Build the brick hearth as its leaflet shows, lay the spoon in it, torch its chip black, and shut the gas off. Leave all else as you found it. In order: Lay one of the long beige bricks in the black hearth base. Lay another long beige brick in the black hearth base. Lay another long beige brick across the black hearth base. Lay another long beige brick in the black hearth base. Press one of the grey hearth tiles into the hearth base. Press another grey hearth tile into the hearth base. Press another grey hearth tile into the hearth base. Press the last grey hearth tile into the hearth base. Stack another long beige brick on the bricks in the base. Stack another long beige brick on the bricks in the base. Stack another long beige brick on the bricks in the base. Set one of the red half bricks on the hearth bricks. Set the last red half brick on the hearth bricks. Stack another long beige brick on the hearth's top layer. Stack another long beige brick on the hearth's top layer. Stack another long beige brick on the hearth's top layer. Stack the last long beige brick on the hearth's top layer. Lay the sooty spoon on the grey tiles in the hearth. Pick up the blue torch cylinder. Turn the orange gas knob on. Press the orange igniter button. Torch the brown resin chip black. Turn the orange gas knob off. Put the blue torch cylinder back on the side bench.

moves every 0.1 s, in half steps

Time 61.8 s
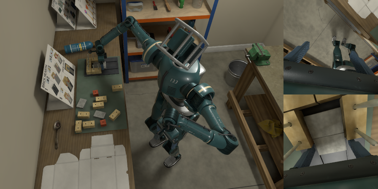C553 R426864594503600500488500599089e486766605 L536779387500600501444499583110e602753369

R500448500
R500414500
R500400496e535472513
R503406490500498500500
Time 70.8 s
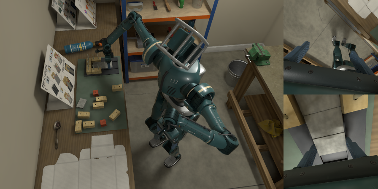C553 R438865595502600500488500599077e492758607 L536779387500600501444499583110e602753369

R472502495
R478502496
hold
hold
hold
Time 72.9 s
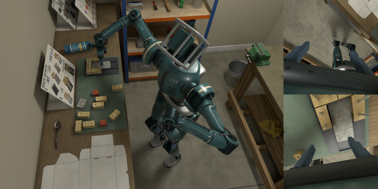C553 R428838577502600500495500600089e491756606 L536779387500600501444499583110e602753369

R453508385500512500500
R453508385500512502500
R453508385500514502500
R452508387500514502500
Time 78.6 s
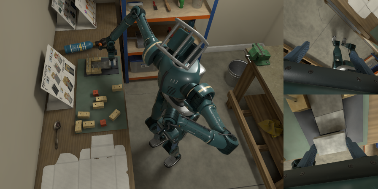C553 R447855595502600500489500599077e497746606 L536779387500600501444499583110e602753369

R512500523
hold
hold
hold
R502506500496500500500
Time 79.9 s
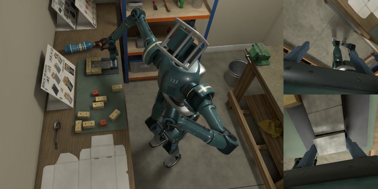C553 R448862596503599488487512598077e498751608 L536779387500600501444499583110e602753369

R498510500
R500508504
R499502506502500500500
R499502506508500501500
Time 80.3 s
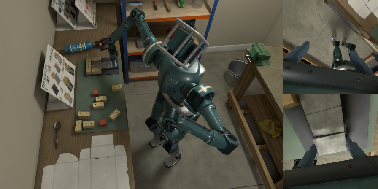C553 R448864597503599489488511599077e497752608 L536779387500600501444499583110e602753369

R500506502514500501500
R500508500516500501500
R500506500514500501500
R500504500
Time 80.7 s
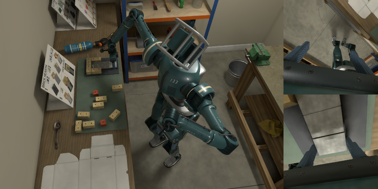C553 R448865597502600499488501599077e494751606 L536779387500600501444499583110e602753369

hold
hold
R500502500500500500512
hold
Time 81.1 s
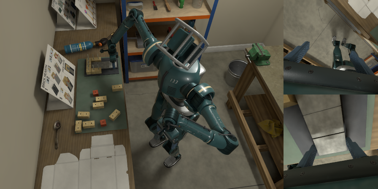C553 R448865597502600500488500599082e494751606 L536779387500600501444499583110e602753369

hold
hold
R500492498
R500476498
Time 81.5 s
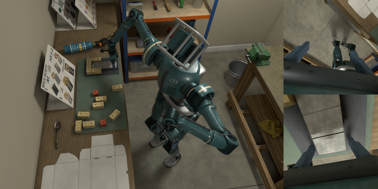C553 R448865597502600500488500599089e494750606 L536779387500600501444499583110e602753369

R500450496
R503424492
R504414480500498500495
R508426461
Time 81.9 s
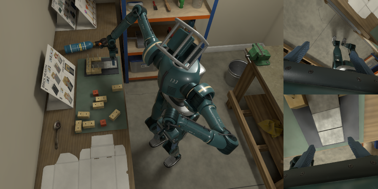C553 R449850595501600500487500599084e501742606 L536779387500600501444499583110e602753369

R512448433500498500493
R517472407
R518490389500498500492
R521500379500496500500
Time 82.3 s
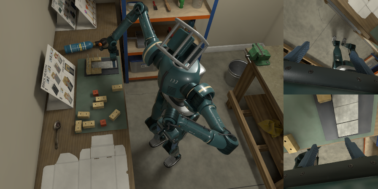C553 R452843577501600500486500599069e501738604 L536779387500600501444499583110e602753369

R522502375500496500492
R522502375
R522500377498498502492
R519500381498496502500
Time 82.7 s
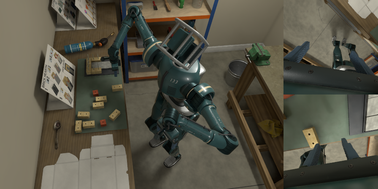C553 R456843551500600501484499599053e491745603 L536779387500600501444499583110e602753369

R515502401
R511502431
R508500461
hold
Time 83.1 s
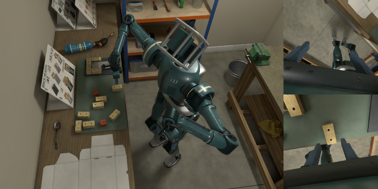C553 R459843536500600500483500599053e482762602 L536779387500600501444499583110e602753369

R500500496500500500497
hold
hold
hold
hold
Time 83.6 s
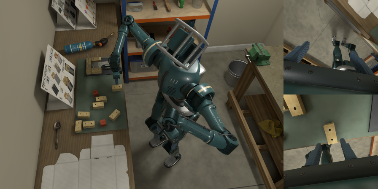C553 R459843535500600500483500599050e481763602 L536779387500600501444499583110e602753369

R502514500
R502530502
R500552502
R500570502500502498500
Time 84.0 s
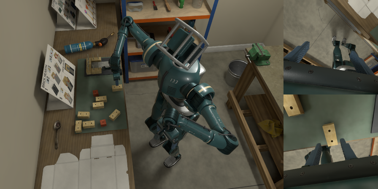C553 R459849535500600500483500599050e480766602 L536779387500600501444499583110e602753369

R500574502
R500566500
R500548500
R498530500
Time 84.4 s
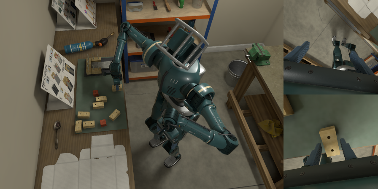C553 R459863535501600501484500599050e478775600 L536779387500600501444499583110e602753369

R500516500
hold
hold
R500498500500500500478
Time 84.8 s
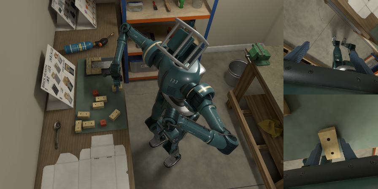C553 R459865535501600501484500599050e478777600 L536779387500600501444499583110e602753369

hold
hold
hold
hold
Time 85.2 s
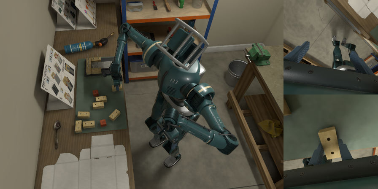C553 R459865535501600501484500599038e478777600 L536779387500600501444499583110e602753369

hold
R498482500
R498460500
R498428504
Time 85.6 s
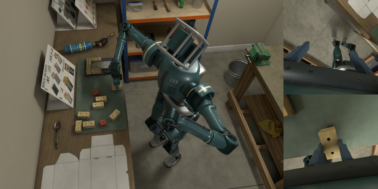C553 R459859535501600501484500599038e478774601 L536779387500600501444499583110e602753369

R495404512
R479400528
R464412545e543410510
R446438565500502500500
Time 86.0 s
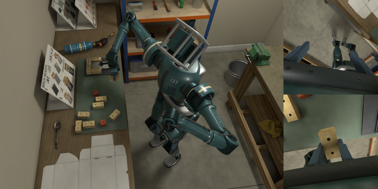C553 R455842541501600500484500599038e484756602 L536779387500600501444499583110e602753369

R432462582
R423482593500502500500
R419494597500502500500
R418500599
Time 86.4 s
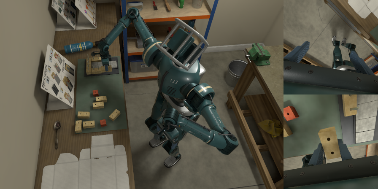C553 R437837562502600500485501599038e490748603 L536779387500600501444499583110e602753369

R418498601502502500500
R418498601
R416498599
R416500599
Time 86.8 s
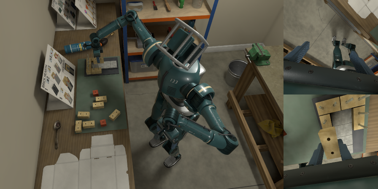C553 R420837583502600500486501599038e487753604 L536779387500600501444499583110e602753369

R416498599502502500500
R419498597
R423498591
R445500569
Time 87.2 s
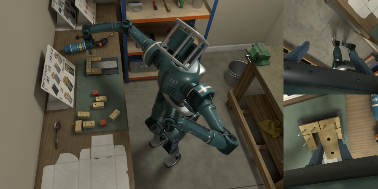C553 R404837602502600499487501599038e479771601 L536779387500600501444499583110e602753369

R468502543502502500500
R484500521
R493500505
hold
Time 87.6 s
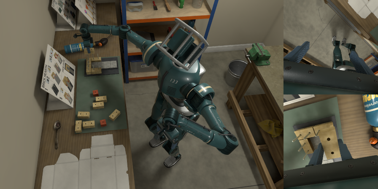C553 R401837606502600500488500599038e474779597 L536779387500600501444499583110e602753369

hold
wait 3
R500498498
hold
hold
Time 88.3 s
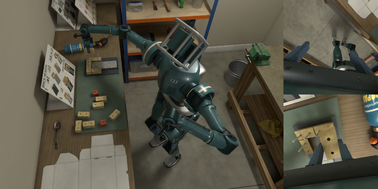C553 R401837606502600500488500599038e474779597 L536779387500600501444499583110e602753369

hold
R502506498
R504512498498502500500
R504520498
R502528500
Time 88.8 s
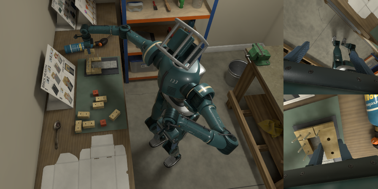C553 R401839606502600499489501599038e475779598 L536779387500600501444499583110e602753369

R500544500
R500558500
R500558500
R500550500
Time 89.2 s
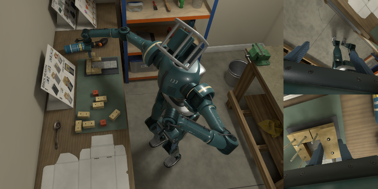C553 R401850605502600499489501599038e474783596 L536779387500600501444499583110e602753369

R500534500
R500518500
R500506500
hold
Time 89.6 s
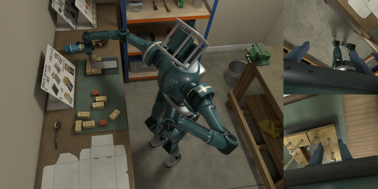C553 R401856606502600499489501599038e474786595 L536779387500600501444499583110e602753369

hold
R500500500500500500512
hold
hold
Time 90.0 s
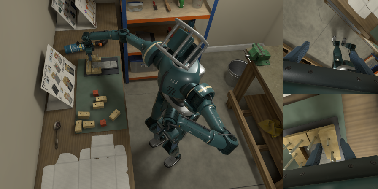C553 R401856606502600499489501599050e473786595 L536779387500600501444499583110e602753369

hold
R500490500
R500474500
R500450498
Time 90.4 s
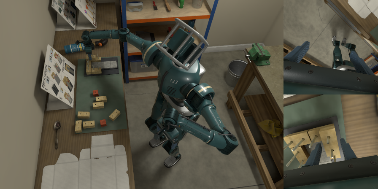C553 R401853606502600500489501599050e474785596 L536779387500600501444499583110e602753369

R501426494
R502424482
R504442460500502500500
R503468430
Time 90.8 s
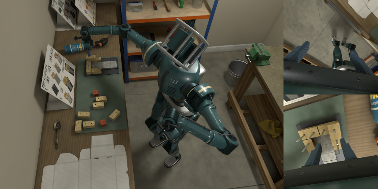C553 R402838600502600500489500599050e476778598 L536779387500600501444499583110e602753369

R501490402500502500500
R501502380500504500500
R502508372
R502508372498504502500e478536476
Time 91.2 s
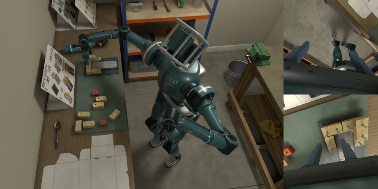C553 R402838574502600500491500600050e474781597 L536779387500600501444499583110e602753369

R502508372498504502500e473540467
R502506372498504500500e466548455
R502508370500504500500e461550444
R502508370500504500500e460544436
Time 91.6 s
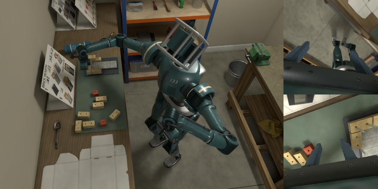C553 R402840547501600500494500600050e467791588 L536779387500600501444499583110e602753369

R502508372
R500506371498504500500
R500506371
R502508370500504502500
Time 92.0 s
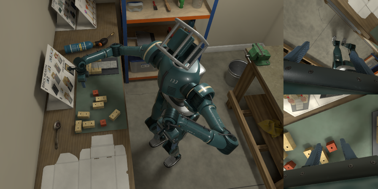C553 R403841520501600500497500600050e459799571 L536779387500600501444499583110e602753369

R502508370500504502500
R500506371
R500506371500504500500
R502506374
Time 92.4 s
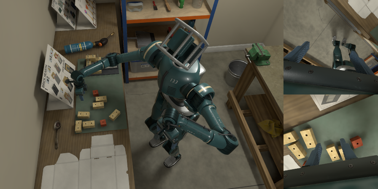C553 R403842492501600501500499600050e454802549 L536779387500600501444499583110e602753369

R502506376498504502500
R500504396
R501504428
R500502460500502500500
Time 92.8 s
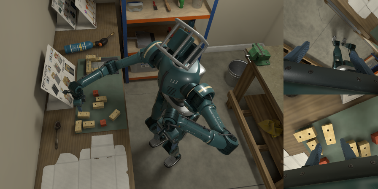C553 R404843473500600500501500600050e453800530 L536779387500600501444499583110e602753369

hold
hold
hold
R500500500
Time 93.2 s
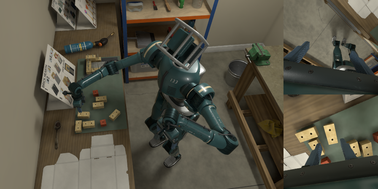C553 R404843472500600500502500600050e453800528 L536779387500600501444499583110e602753369

R500508500
R500520500
R502542502
R504564502
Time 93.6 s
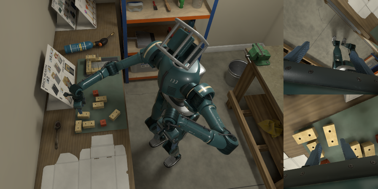C553 R404849472500600500502500600050e453802528 L536779387500600501444499583110e602753369

R504576502502498498500
R500572500e511516495
R500558500500500500500
R500540500
